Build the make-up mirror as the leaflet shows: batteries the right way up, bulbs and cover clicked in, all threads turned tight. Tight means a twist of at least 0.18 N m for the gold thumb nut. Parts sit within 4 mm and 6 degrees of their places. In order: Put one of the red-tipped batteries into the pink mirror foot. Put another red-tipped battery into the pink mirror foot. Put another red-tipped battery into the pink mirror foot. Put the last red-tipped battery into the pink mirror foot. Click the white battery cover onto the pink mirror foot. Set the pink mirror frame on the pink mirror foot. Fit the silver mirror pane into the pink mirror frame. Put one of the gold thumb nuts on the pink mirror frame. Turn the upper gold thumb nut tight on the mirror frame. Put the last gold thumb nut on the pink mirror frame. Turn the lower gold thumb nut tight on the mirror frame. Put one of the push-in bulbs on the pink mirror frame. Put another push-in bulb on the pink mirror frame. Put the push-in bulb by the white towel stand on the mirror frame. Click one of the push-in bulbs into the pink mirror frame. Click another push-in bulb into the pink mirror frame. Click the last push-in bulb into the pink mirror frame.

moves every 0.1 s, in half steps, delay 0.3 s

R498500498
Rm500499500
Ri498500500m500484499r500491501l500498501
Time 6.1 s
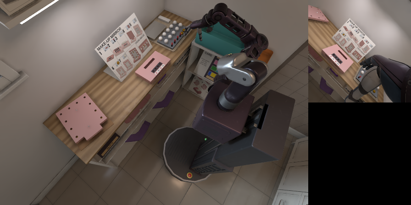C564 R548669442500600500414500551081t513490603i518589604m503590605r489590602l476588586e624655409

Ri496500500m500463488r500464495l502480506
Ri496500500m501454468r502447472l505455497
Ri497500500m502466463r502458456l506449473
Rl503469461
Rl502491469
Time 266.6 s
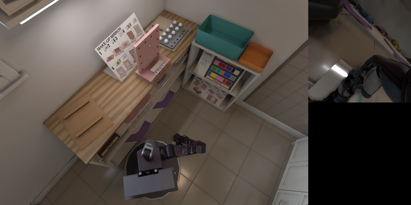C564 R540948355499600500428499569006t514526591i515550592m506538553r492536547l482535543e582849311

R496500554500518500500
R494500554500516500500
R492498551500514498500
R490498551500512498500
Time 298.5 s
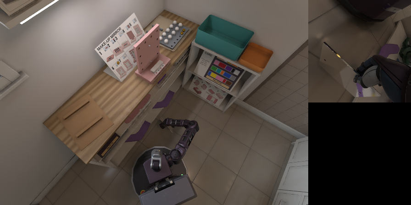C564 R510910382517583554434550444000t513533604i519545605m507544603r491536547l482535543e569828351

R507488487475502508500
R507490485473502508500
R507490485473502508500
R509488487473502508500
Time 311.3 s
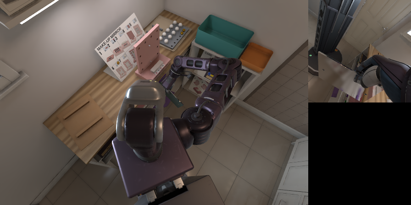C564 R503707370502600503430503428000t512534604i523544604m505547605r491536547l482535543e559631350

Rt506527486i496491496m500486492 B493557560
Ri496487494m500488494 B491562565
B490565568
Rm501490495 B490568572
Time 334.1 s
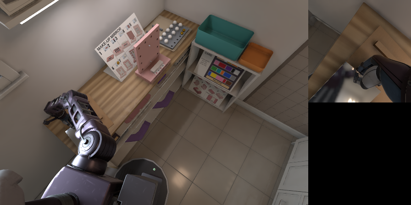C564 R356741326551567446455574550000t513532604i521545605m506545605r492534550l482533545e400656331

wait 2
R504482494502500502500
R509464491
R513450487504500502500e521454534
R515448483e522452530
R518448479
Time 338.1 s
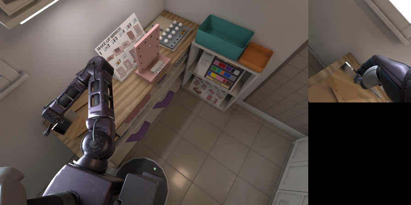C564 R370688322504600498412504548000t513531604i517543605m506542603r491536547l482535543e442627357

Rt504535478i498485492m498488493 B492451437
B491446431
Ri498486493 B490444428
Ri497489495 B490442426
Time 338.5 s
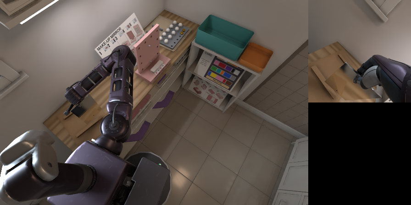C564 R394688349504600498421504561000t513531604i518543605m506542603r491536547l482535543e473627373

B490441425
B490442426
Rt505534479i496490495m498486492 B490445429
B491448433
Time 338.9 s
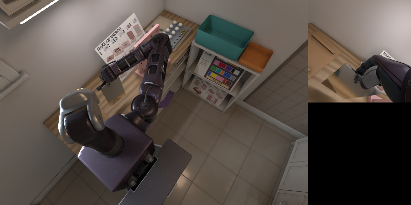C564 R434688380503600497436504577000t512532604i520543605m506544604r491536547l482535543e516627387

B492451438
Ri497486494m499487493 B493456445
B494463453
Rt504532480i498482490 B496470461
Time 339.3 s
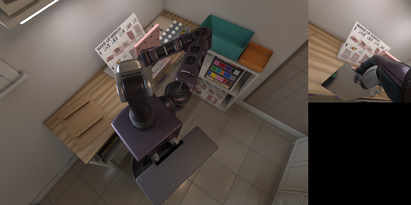C564 R478688401502600496454504589000t512532603i520544605m505544604r491536547l482535543e558627390

Ri500477487m499487493 B497477470
Ri499478488 B498485480
Ri497484492m499487492 B499493491
Rt502533480i497487494
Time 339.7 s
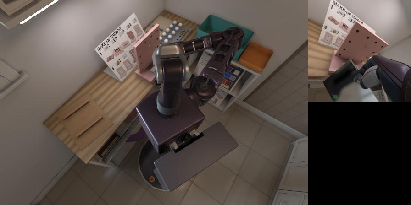C564 R508688409501600496466504594000t514533603i517545605m505543604r491536547l482535543e583627388

hold
Ri496489495m500487492
Ri496491496
hold
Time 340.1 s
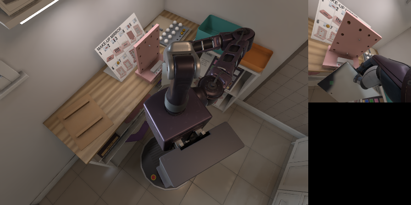C564 R513688410502600496469504595000t513532603i522543605m504544604r491536547l482535543e586627388

Ri496488495
R498498498
hold
Rt504532481i495490496m500484491
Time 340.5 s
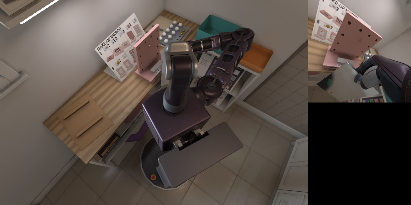C564 R514688410502600496469504595000t512533603i522544605m504545605r491536547l482535543e586627387

hold
R496496504502496500500
R487490515504488502500i495488494m500485491
R478484528506480504500
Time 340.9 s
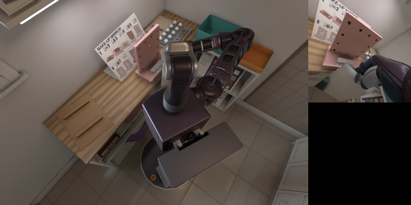C564 R513688410502600496469504595000t512533603i523544606m504545605r491536547l482535543e587627387

R471480538508472505500
R466478543507468507500t505532481i494490495m499483490
R464478545509468507500
R466478545509468507500
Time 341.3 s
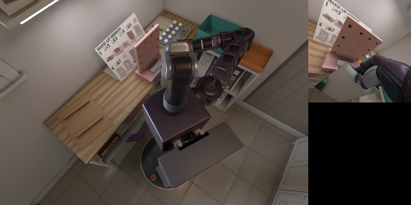C564 R510685416500600500456500590000t512533603i523543605m505546605r491536547l482535543e586626388

R466476545509466507500i495485493
R466476545509466507500t505530482i495483492
R466478543509468507500i495484493e479486512
R471480540507472507500t505531481i494488494e481482510
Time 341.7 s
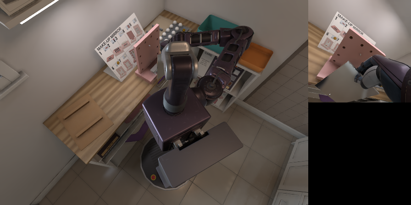C564 R503682425495600504438494578000t512534603i520545606m505545605r491536547l482535543e584625389

R477484530506478504500i495485493
R486488519506486502500i496483491
Ri494485493
Ri496483491
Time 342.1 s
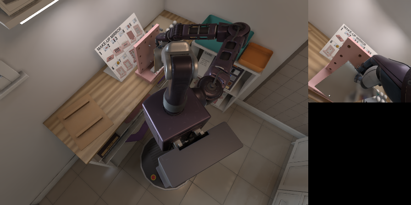C564 R497678435489599508423486562000t513534603i522545606m505545605r491536547l482535543e579622392

R498498496i495485493
Ri494488494m499483489
R496502498i496483492
R494512502i496481491m499484491
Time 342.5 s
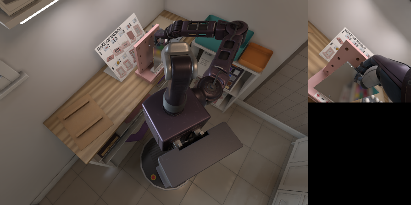C564 R495677436488599509420485559000t512534603i520545605m505545605r491536547l482535543e579622392

R492522503i495483492
R490526505500502502500
R488526505
R490520505m499484489
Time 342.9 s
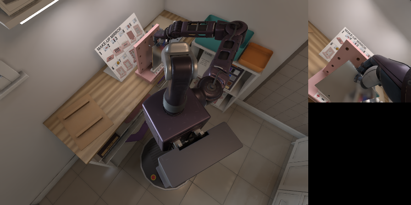C564 R495679437488599509420485559000t513533603i520545606m505545605r491536547l482535543e578623393

R494512503
R496504498
R498500496
Rt504531482m500485491
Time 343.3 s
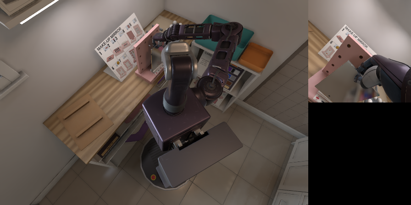C564 R493684439487599509421484559000t513533603i521545606m505544605r491536547l482535543e575625394

hold
R498498500504500500500
R492502501511498507500
R486506503517498511500
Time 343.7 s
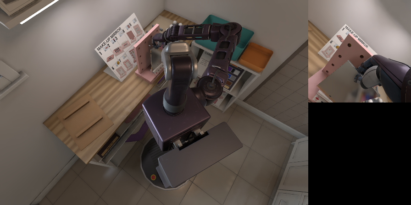C564 R493684439487599509421484559000t513533603i521545606m504544604r491536547l482535543e575626394

R484510505523496514500
R484510505523496514500
R486506505519496512500
R490502501513498507500
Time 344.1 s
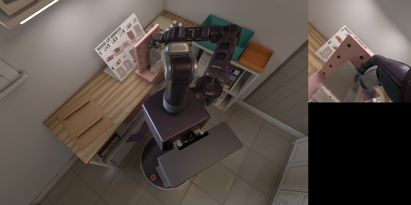C564 R491685440482597518421475556000t513533603i521545606m504545605r491536547l482535543e576630394

R496500500
R498500498502500502500
hold
hold
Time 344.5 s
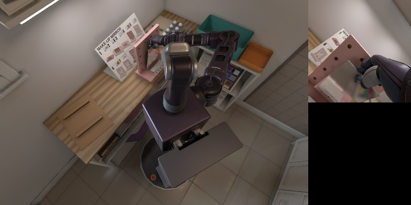C564 R488687442475592529422463551000t513533603i521545606m504545605r491536547l482535543e577636393

R496508500500498498500
R494520502502498496500t504530482i495482491
R492522503
R490516503
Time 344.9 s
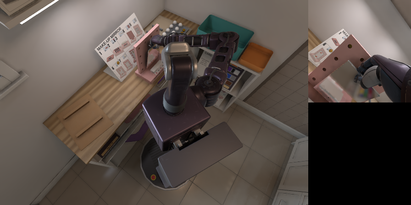C564 R488687442474592529422462551000t513533603i521545606m504545605r491536547l482535543e576636394

R494508502
hold
hold
hold
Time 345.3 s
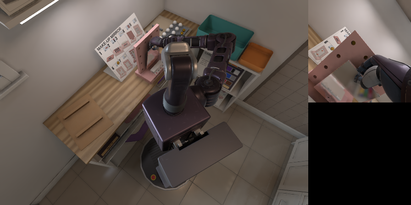C564 R486692443475592529421463550000t513533603i520545606m504544605r491536547l482535543e574639394

R496496498
R492496501502500500500
R492498503504500502500
R492500501505500506500
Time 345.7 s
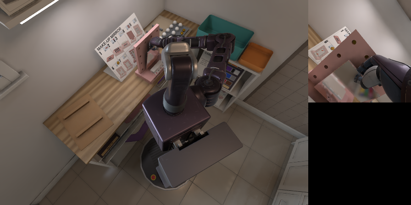C564 R486692443475592529422463550000t513533603i520545606m504545605r491536547l482535543e574639394

R492498501507500509500
R494498502507500509500
hold
hold
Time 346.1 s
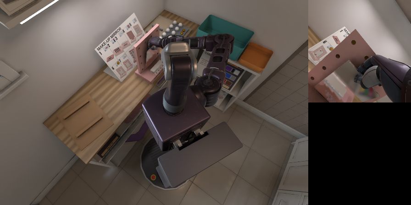C564 R485692444473591532423459549000t513533603i520545606m504545605r491536547l482535543e573642394

R498498498
hold
R498498498502500502500t503529483i495481490m500484490
R498498498507500509500
R498500498511500515500
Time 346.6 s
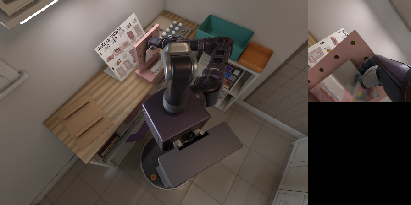C564 R484692445470589534424456548000t512533603i520545606m504545605r491536547l482535543e574644394

R496500498513500517500
R496500500514500519500
R494500502516498519500
R494500500516498519500
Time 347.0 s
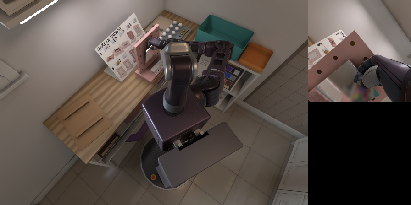C564 R483692445463584539428447545000t512533603i521545605m504545605r491536547l482535543e575651391

R494500500515500517500
R496500502513500515500
R498500502
hold
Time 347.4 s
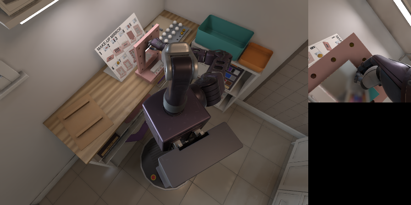C564 R483692445453575547435434539000t512533603i521546606m504545605r491536547l482535543e576663385

R496500500504498504500
hold
Rt504529484i494478489m499483488
R494500502t503523490i495483493m500487492
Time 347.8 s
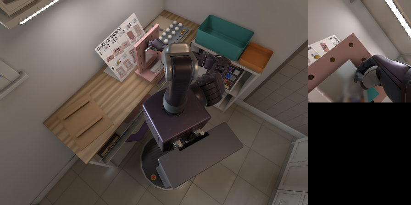C564 R483692446450572549438431538001t512533603i521547606m505545605r491536547l482535543e576666383

Rt501508497i499494498m500495497
Rt500499500i499501500m500501500
R496500502t499498500i497503500m500503500
Rt499496500i499503500m500505500
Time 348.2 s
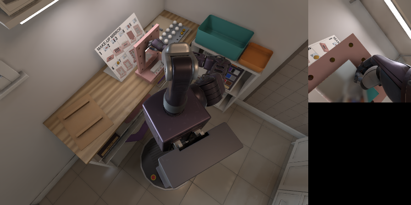C564 R483692446450571549438431537002t513532603i524548606m503545605r491536547l482535543e576667383

Rt499488501i500509499m500512499r500498502l500500502
R498500498500500500500t500487501i499509498m501511499r500498505l500499503
Rt500493501i498506499m501507500r500500504l501498505
Rt501499500i499501500r500500503l500499503
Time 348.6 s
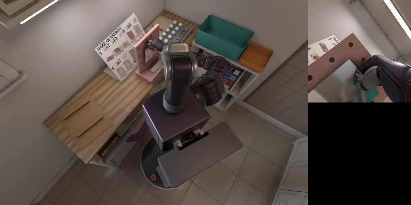C564 R483692446449571549438430537014t512527603i522554606m504552605r491535548l482535543e576667382

Ri499498500m501501500l500500502
Rt500502500i500498500r500500502l500500501
Rl501500501
R498498496r500500502l501500501
R500498496l500500501
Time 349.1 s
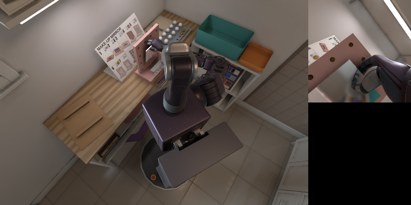C564 R483692446449571549438430537025t512521604i520558605m506558605r491535553l482533548e576667382

Rl500500501
R502498496m500500501r500500501
R504496496
R504492496m500499501r500499501
R502492498502500502500t500494500i500506500m500505500
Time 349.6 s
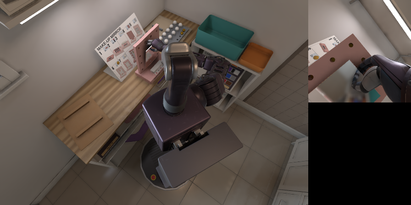C564 R483692446449571549438430537024t512521604i520558605m506559605r491534555l482533549e576667382

R500492496511498513500
R502496494518494524500i500505500m500505499
R506502495520496530500t500496500i500504500m500504500
R508508497517498532500t500495500i500505500m500505500
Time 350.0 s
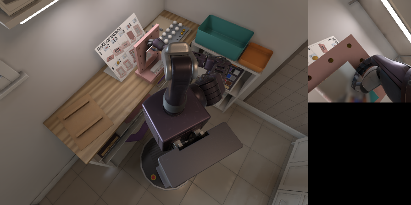C564 R484690446446567551441427534032t512517604i520562605m506562606r491533556l482533550e576670380

R506512497511498531500t500495500
R504512496509498531500t500495500i500504500m500505500e428564444
R502512496509498533500t501496500i500504500m500504500
R498514496508500531500t501495500i500505500m500505500
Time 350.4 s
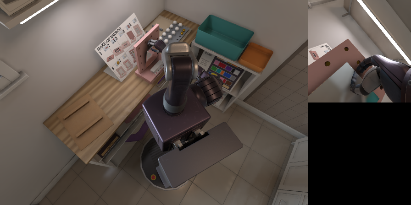C564 R485690445432548556458412523043t512512604i520567605m506567605r491533556l482533550e567689366

R498512498508500525500t500496500i500504500m500504500
R500510498510500519500t500495500i500504500m500504500
R500510498511500515500t500496500i500504500m500504500
R498508498511500513500t500497500
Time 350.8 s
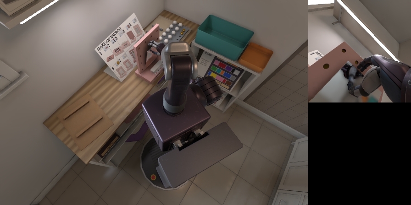C564 R485692445423528557477404517054t513506604i520573605m506573605r491533556l482533550e553697358

R496508498511500513500
R496508498509500513500
R498504500505500508500
hold
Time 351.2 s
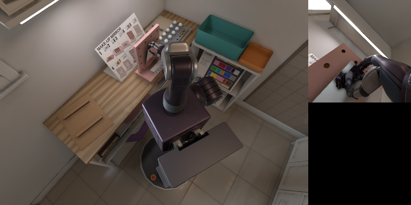C564 R485694444421515559488401509061t512503604i520576605m506576605r491533556l482533550e546698358

hold
hold
R504496494
R509494493
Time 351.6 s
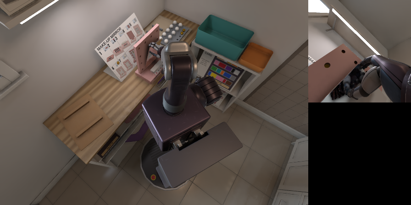C564 R485695445420511559492401507062t512502604i520576605m506576605r491533556l482533550e543698359

R508496497498500502500
R508498505496500506500
R505500510493500507500
R503504512491500507500
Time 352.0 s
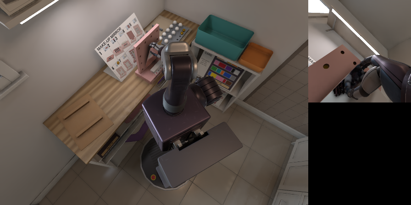C564 R486694444420511559492401507062t513502604i520576605m506576605r491533556l482533550e545699358

R503504512492502505500
R505504512492502505500
R505502512491500507500
R503502512491500507500
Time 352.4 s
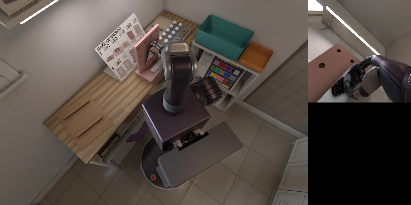C564 R488695447420510559497401513062t513502604i520576605m506576605r491533556l482533550e544698359

R503502512492500505500
R503502510492500505500
R502502506
hold
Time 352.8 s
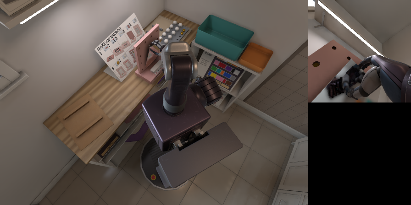C564 R489695450419510558502402519062t513502604i520576605m506576605r491533556l482533550e543697361

hold
hold
R498496498496500496500t500501500i500499500m499499500
R498496498495498492500m499500500
R500494498493498489500t500511500i499495500m500495499r500500499
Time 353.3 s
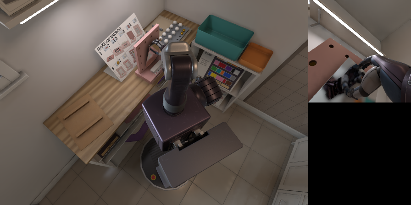C564 R489696451419510558503402521062t513502604i520576605m506576605r491533556l482533550e543697362

R500494500493498489500t500505500i500495500m500495500r500501500
R498494500493498489500t500501500i500499500m500498500
R498494500493498491500t501510499i500494500m500495500r500500499
R498496500493498491500t500503500i500496500m500496500r500499500
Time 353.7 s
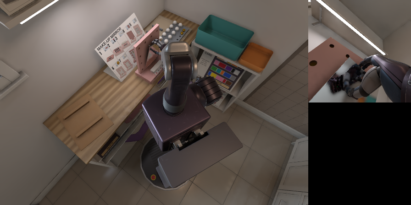C564 R489695451420517557497403526053t513508604i520573605m505574605r491533555l482533550e547697361

R498496500493498489500t500510500i500494500m500495500r500500499
R498494498493496489500t501520496i499489499m500489498r500500498l501500498
R500494498493496489500t500502500i500496500m500496500r500500501l500500501
R498496500493498489500t500502500i500497500m500497500r500500501l500500501
